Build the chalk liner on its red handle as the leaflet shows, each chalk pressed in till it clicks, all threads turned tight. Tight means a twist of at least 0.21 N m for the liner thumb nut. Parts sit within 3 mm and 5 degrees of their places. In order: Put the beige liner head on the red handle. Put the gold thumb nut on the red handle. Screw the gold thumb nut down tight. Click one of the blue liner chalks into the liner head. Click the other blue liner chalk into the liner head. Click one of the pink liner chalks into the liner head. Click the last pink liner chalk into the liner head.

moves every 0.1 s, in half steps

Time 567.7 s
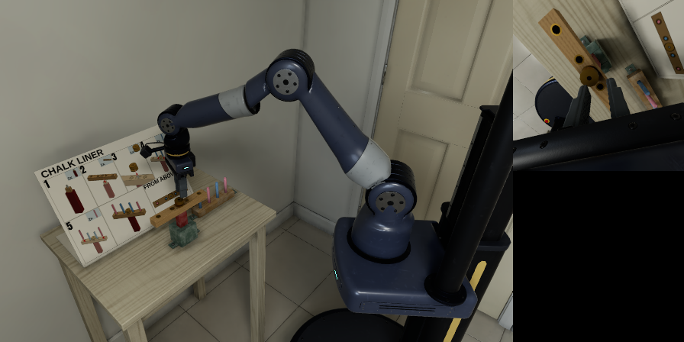C532 R445657479495600497450500586025e521562458

R532470577488496521500
R539480588484496524500
R541488593483498526500
R542500591483498526500
R539514588483496526500
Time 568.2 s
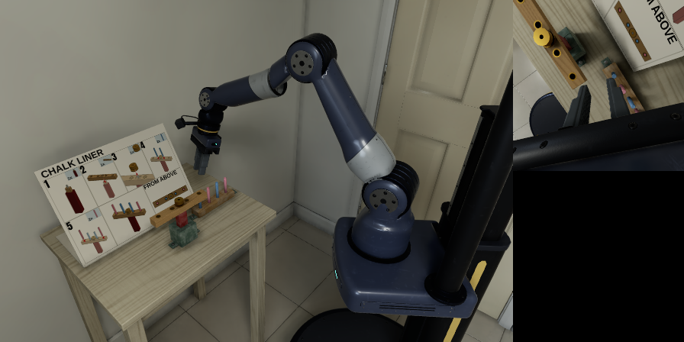C532 R456654503472594482447501585025e533557471

R533538580483496526500
R530556567483496526500
R524568554484498524500
R519568546487498523500
R514554531491498518500
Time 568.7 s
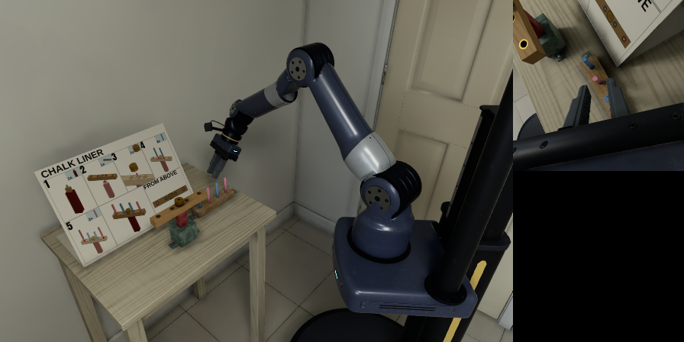C532 R462670519453583468444500583025e535566489

R510534519494498510500
R505514508
hold
hold
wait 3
R500500496
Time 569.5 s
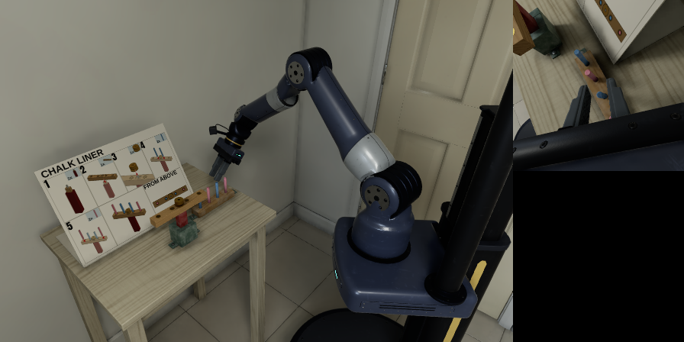C532 R463673521451581467444500583025e535570494

hold
hold
R503498499
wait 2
R501506498
R501514498
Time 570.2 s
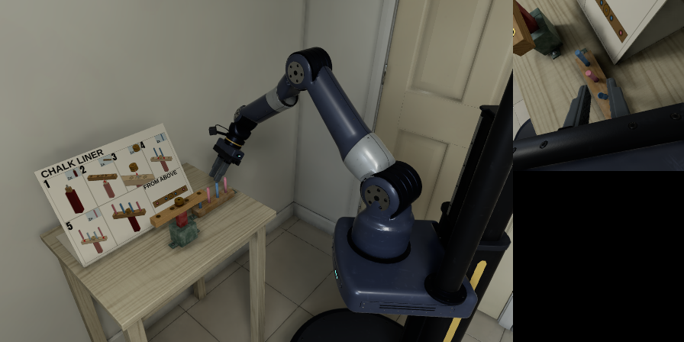C532 R463673521451581467444500583025e535570494

R501528496
R503538497
R503538499
R501532498
R501520498
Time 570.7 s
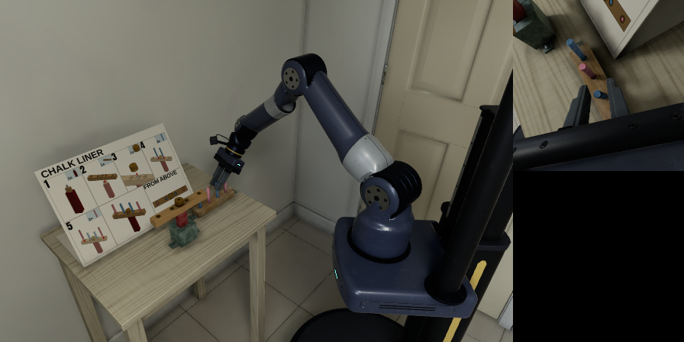C532 R463683520451581466444500583025e532575496

R501512498
hold
hold
R503498499499500502475
hold
